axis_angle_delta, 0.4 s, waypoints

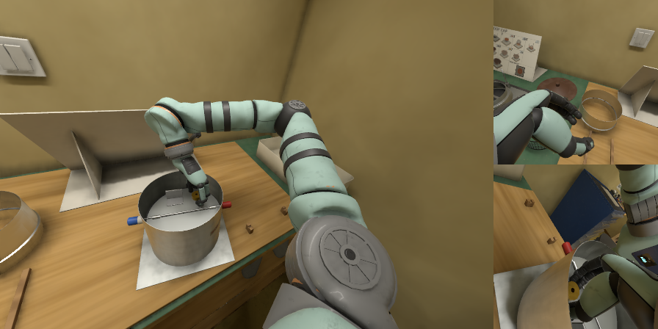R 405 -268 121, 8 1 -100, -99 8 -7, 32, tips 13 17 105, 18 62 105, 3 61 105. L 460 230 283, 10 -74 -66, -93 -30 20, 31, tips 13 -17 104, 18 -61 105, 4 -61 105. Base. Head -53 30. Camera 153 -72 469, 41 -70 -59, -79 -60 16

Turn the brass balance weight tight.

right position: 0.1 0.1 0.0; rotation: -0.03 0.00 1.00 42.5; gripper: 2.0; thumb: 0.0 0.9 0.0; index: 0.0 -0.2 0.0; middle: 0.0 -0.7 0.0
left position: 0.0 0.0 0.0; rotation: -1.00 0.01 -0.05 0.1; gripper: 3.1; thumb: 0.0 0.1 0.0; index: 0.0 0.0 0.0
base: 0.0 0.0 -0.1
head: 0.1 0.0
